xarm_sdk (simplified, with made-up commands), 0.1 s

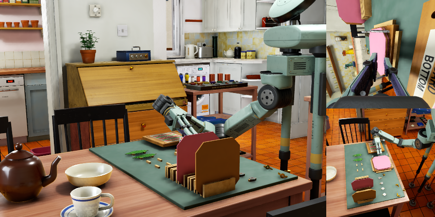R 612 53 819, -35 84 -42, 17 -39 -91, 16. Base. Camera 946 1600 1199, -14 -98 -16, -99 15 -2
arm.set_servo_cartesian([611.5, 53.0, 819.0, -115.1, -0.4, 22.6])
arm.set_gripper_position(114)
base.move(0.0, 0.0, 0.0)

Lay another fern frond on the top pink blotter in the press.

arm.set_servo_cartesian([615.7, 55.9, 828.1, -115.3, -0.4, 22.6])
base.move(0.1, 0.0, 0.0)
